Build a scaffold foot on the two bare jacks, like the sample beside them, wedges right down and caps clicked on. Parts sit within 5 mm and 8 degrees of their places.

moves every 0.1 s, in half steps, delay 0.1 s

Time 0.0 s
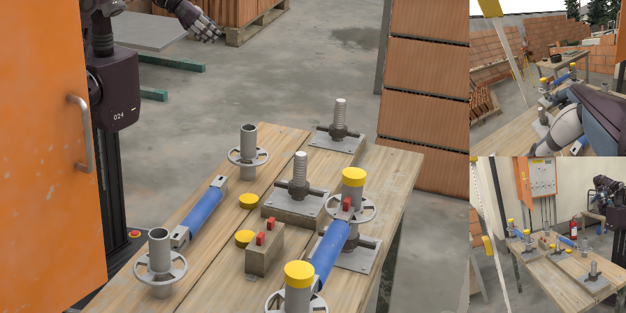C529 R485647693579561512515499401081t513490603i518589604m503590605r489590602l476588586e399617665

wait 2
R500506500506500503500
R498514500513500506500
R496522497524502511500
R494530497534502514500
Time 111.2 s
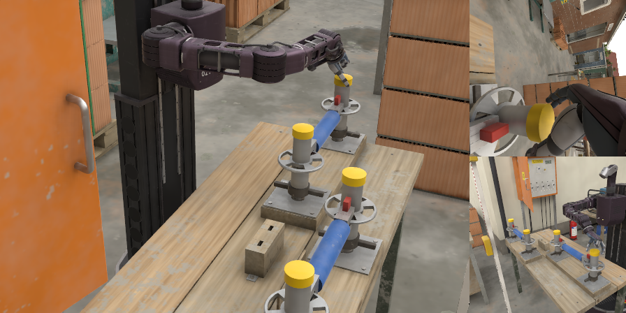C529 R584696725553584506490499599081t512492604i520587604m506587605r491535549l481535544e521656650

Rr500499504l500500502
R500496502t500501500r500499503l500500501
R500484502l500500501
R498466500r500500501l500500501
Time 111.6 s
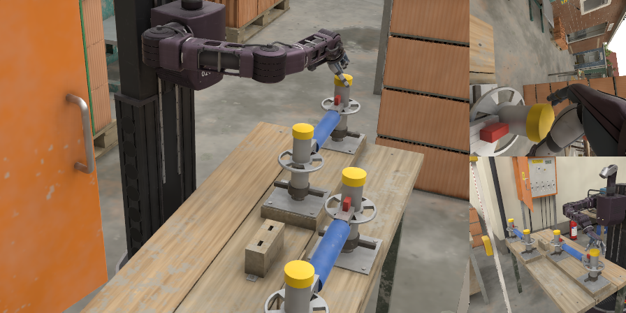C529 R584696725553584506490499599081t513489603i520589604m506590606r491534554l482533548e521656650

R490446498l500500501
R478432496
R459426492l501500501
R439430489e477442461
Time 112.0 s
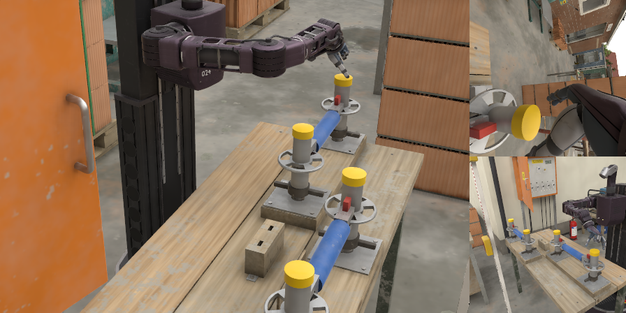C529 R582686725553584506490499599081t512489603i520589604m506590606r491534555l482533549e521651649

R429438487e470436456
R433450488e467432461
R449466491e473448473
R467480494
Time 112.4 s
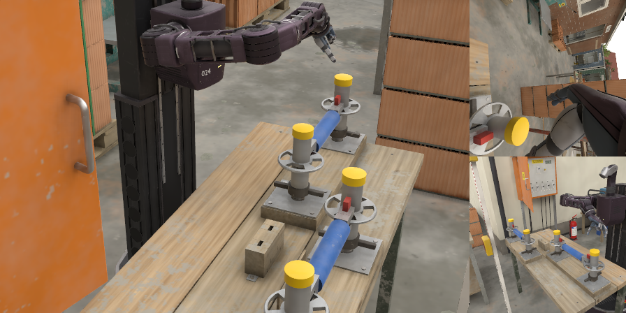C529 R570674722554584506490499599081t512489603i520589604m506590606r491534555l482533550e515638641

R484490499
hold
hold
hold
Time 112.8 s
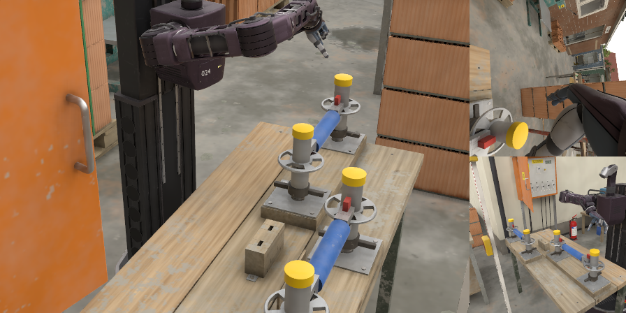C529 R566671721553584506490499599081t512489603i520589604m506590606r491534555l482533550e513634639

hold
hold
R500502500
hold
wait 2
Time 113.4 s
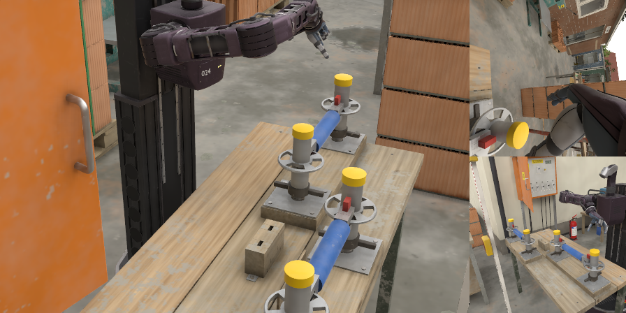C529 R566671721553584506490499599081t512489603i520589604m506590606r491534555l482533550e513635639

hold
hold
hold
hold
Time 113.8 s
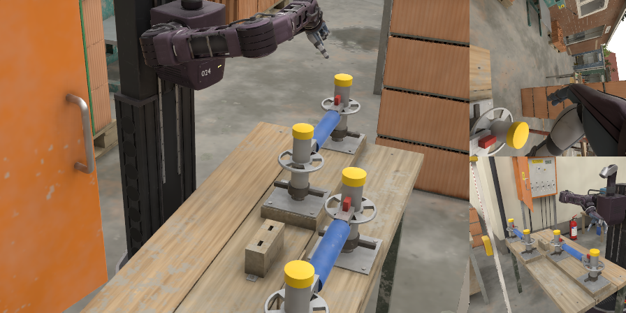C529 R566671721553584506490499599081t512489603i520589604m506590606r491534555l482533550e513635639

hold
hold
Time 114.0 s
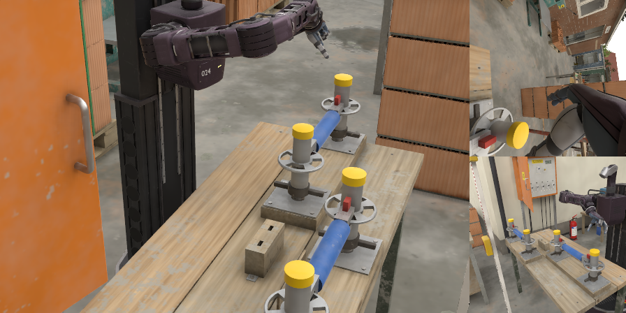C529 R566671721553584506490499599081t512489603i520589604m506590606r491534555l482533550e513635639

hold
hold
hold
hold
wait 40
done
